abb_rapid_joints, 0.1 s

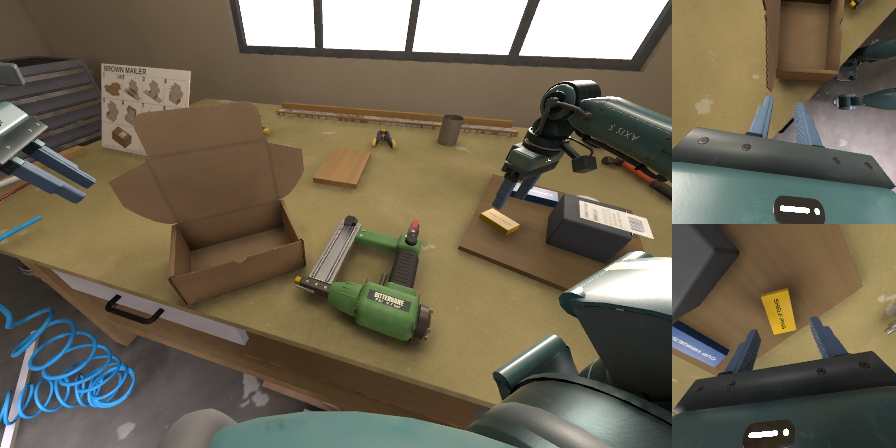R joints 88 90 -81 81 -90 94 -11, 371 -605 92, 5 1 -100, -4 100 1, 70. L joints 89 26 -55 50 -85 105 -74, 599 179 205, -2 -49 -87, -98 19 -8, 30. Torso joints 286. Base. Head -26 40. Camera 106 -37 423, 69 -33 -64, -43 -90 0
T_ROB_R: MoveAbsJ [88.2,90.1,-81.2,80.9,-90.2,94.2,-11.4], vmax, fine, tool0;
T_ROB_R: g_MoveTo 70.0;
T_ROB_L: MoveAbsJ [89.1,25.9,-55.4,49.9,-85.3,104.5,-73.5], vmax, fine, tool0;
T_ROB_L: g_MoveTo 30.0;
Set_torso [285.7];
Set_base [0.0,0.0,0.0];
Set_head [-25.7,40.1];

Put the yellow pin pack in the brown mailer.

T_ROB_R: MoveAbsJ [88.3,90.1,-81.1,81.0,-90.2,94.2,-11.4], vmax, fine, tool0;
T_ROB_L: MoveAbsJ [91.3,22.5,-54.7,41.3,-84.6,103.9,-69.3], vmax, fine, tool0;
Set_base [0.0,-0.2,0.0];
Set_head [-25.6,40.1];
